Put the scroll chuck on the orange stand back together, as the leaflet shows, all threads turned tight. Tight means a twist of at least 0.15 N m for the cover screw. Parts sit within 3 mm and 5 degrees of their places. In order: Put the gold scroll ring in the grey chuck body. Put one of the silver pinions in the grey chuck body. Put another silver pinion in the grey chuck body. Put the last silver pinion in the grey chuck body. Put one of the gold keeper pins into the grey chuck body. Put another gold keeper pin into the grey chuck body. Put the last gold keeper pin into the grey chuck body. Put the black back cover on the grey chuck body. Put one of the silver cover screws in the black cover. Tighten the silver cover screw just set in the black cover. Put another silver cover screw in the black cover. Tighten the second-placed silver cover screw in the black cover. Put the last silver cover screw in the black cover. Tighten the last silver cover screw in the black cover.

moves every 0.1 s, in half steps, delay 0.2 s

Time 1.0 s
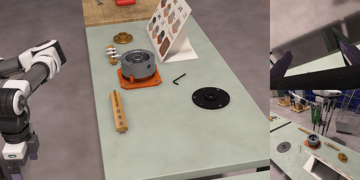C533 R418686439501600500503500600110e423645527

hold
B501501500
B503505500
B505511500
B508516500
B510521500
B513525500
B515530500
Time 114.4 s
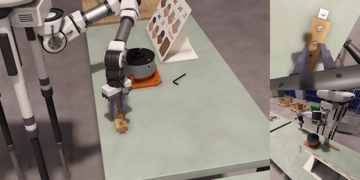C533 R470731566500600501422500438027e484646651

R502530501500496500500
R502536501500496500500
R502534501
R499522502
hold
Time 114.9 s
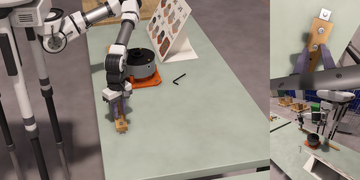C533 R471737567500600501424500436027e486649650

R500500500
R500498500500500500473
R500500500
hold
hold
hold
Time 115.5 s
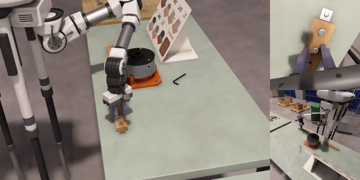C533 R470739567500600500423500436024e486650650

hold
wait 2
R501468503500498500500
R504438509500492500500e484476525
R515424536500468500500e477492559
R527428562502444501500e465490582
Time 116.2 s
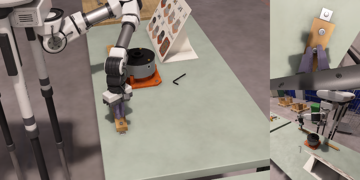C533 R471734567500600500424500435011e484647652

R538444583500424500500e455504602
R542462595500412500500e446512605
R543474598500408500500
R543478598502410501500
R543476598502410501500e431502580
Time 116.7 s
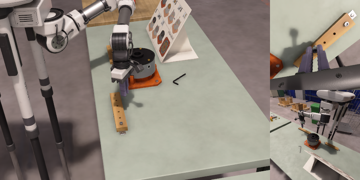C533 R480719589500600500485500401011e471647678

R543476598501410498500e434518575
R543478598501410498500
R543478598502410501500
R543478598502410501500
R543478598501410498500e441510541
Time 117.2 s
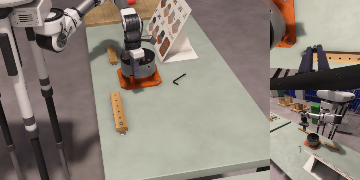C533 R490713613500600500557500418011e451645696

R543478598501410498500e449518536
R543480598500410500500
R542482595502410501500
R540490591500414500500
R533508572500432500500
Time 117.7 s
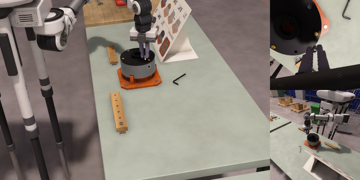C533 R501707639500600500599500488011e436644704

R523526550500454500500
R513522525503476499500
hold
hold
hold
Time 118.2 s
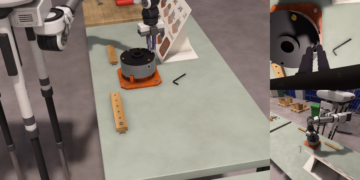C533 R507710654500600501594500534011e433643705

R500508500
R501518503
R501524503
R500522500
R500514500
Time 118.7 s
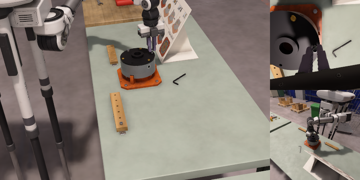C533 R507713654500600501594500534011e433645705

hold
hold
R502506501498548499500e500524507
R502504501498596499500
R502504501500616500500
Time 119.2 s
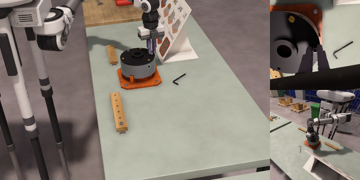C533 R506714654500600501595500530012e434647706

R502504501500618500500
R502504501500620500500
R502504501500620500500
R502504501500618500500e506536506
R502504501500618500500
